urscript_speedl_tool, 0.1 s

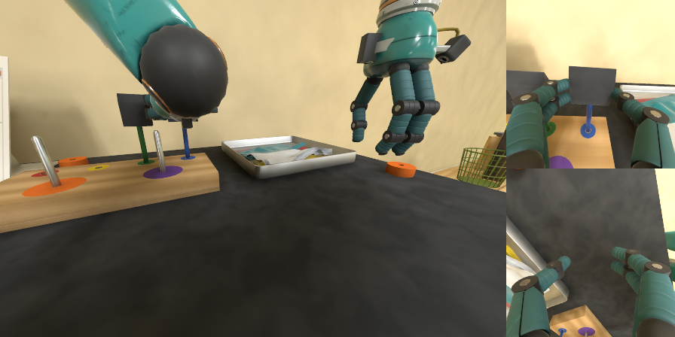R 188 45 265, -1 100 1, 0 1 -100, 61, tips 0 -39 146, 12 39 147, -12 39 147. L -153 7 385, -40 14 91, 91 1 40, 57, tips 0 38 145, 12 -36 147, -12 -36 147. Base. Head 0 20. Camera 157, 0 34 94, 100 0 0

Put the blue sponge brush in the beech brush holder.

speedl(in_tool([0.000, 0.000, 0.000, 0.00, 0.00, 0.00]), a=5) # right
rq_move(132) # right
set_thumb([0.000, 0.000, 0.000]) # right
set_index([0.000, 0.000, 0.000]) # right
set_middle([0.000, 0.000, 0.000]) # right
speedl(in_tool([-0.023, 0.004, 0.001, 0.00, 0.00, 0.00]), a=5) # left
rq_move(171) # left
set_thumb([0.000, 0.000, 0.000]) # left
set_index([0.000, 0.000, 0.000]) # left
set_middle([0.000, 0.000, 0.000]) # left
set_base([0.000, 0.000, 0.00])
set_head([0.00, 0.00])
